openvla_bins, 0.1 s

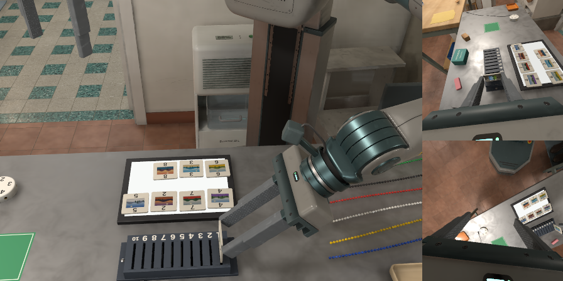R -284 -189 776, 0 77 64, 83 36 -43, 128. L 31 150 665, -71 57 42, -5 -64 77, 49. Camera 612, 0 -77 -64

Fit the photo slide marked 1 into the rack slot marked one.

128 128 128 128 128 128 255 128 129 129 128 128 128 87
